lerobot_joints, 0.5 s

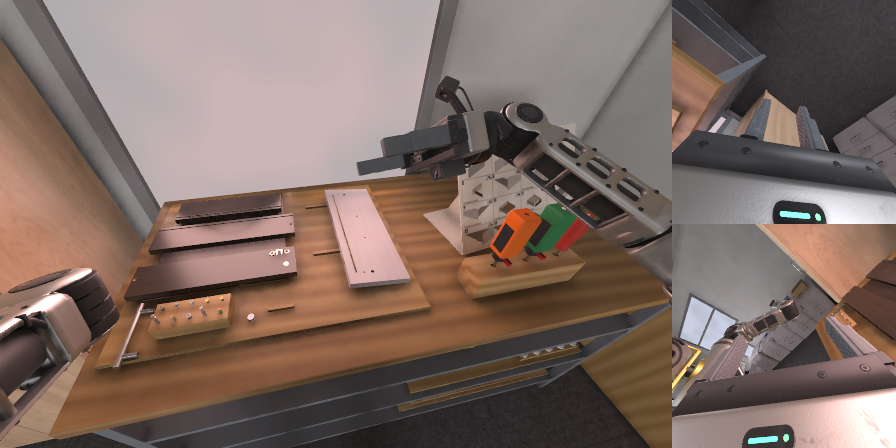R joints 55 49 -44 97 145 -67 -27, 429 -93 380, -15 98 -8, 77 7 -64, 110. L joints 62 8 99 112 117 96 -87, 172 541 85, 0 0 -100, -57 82 0, 37. Torso joints 479. Base. Camera 124 -8 540, 75 -8 -66, -10 -99 0
{"right_j1.pos": 54.9, "right_j2.pos": 49.3, "right_j3.pos": -43.6, "right_j4.pos": 96.9, "right_j5.pos": 145.3, "right_j6.pos": -67.5, "right_j7.pos": -27.0, "right_grip.pos": 100, "left_j1.pos": 62.0, "left_j2.pos": 8.4, "left_j3.pos": 99.4, "left_j4.pos": 111.8, "left_j5.pos": 117.5, "left_j6.pos": 95.7, "left_j7.pos": -86.7, "left_grip.pos": 33, "t1.pos": 479.1, "forward.pos": 0.0, "left.pos": 0.0, "turn_left.pos": 0.0}

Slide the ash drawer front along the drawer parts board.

{"right_j1.pos": 56.9, "right_j2.pos": 49.8, "right_j3.pos": -47.0, "right_j4.pos": 94.9, "right_j5.pos": 138.8, "right_j6.pos": -66.6, "right_j7.pos": -23.9, "right_grip.pos": 57, "left_j1.pos": 62.0, "left_j2.pos": 8.4, "left_j3.pos": 99.4, "left_j4.pos": 111.8, "left_j5.pos": 117.5, "left_j6.pos": 95.7, "left_j7.pos": -86.6, "left_grip.pos": 33, "t1.pos": 479.1, "forward.pos": 0.0, "left.pos": 0.0, "turn_left.pos": 0.0}
